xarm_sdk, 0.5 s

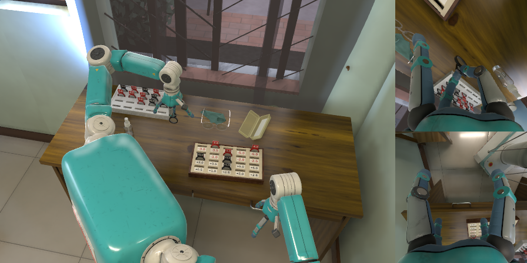R 397 -277 182, 0 0 -100, 0 100 0, 126, tips 0 -73 123, 72 0 123, 0 72 123, -72 0 123. L 377 328 162, -1 0 -100, -65 -76 0, 0, tips 0 7 123, 81 0 120, 0 -6 123, -76 0 122. Base. Camera -80 -592 1197, 35 56 -75, 85 -53 0
right.set_servo_cartesian([396.8, -277.3, 181.7, -180.0, -0.1, 180.0])
right.set_gripper_position(850)
right.move_thumb(0.0, -72.6, 123.2)
right.move_index(72.4, 0.0, 123.3)
right.move_middle(0.0, 72.4, 123.3)
right.move_ring(-72.4, 0.0, 123.3)
left.set_servo_cartesian([376.7, 328.5, 161.6, 179.9, 0.5, -40.5])
left.set_gripper_position(0)
left.move_thumb(0.0, 6.8, 122.8)
left.move_index(80.6, 0.0, 120.3)
left.move_middle(0.0, -6.1, 123.4)
left.move_ring(-75.6, 0.0, 121.6)
base.move(0.0, 0.0, 0.0)

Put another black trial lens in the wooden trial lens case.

right.set_servo_cartesian([397.0, -277.5, 181.4, -180.0, -0.1, 180.0])
right.move_index(72.3, 0.0, 123.3)
left.set_servo_cartesian([384.7, 201.2, 144.8, 179.8, 0.3, -39.2])
left.move_thumb(0.0, 0.2, 119.1)
left.move_index(84.6, 0.0, 117.4)
left.move_middle(0.0, 4.9, 116.8)
left.move_ring(-75.2, 0.0, 121.7)
base.move(-0.3, 0.0, 0.0)
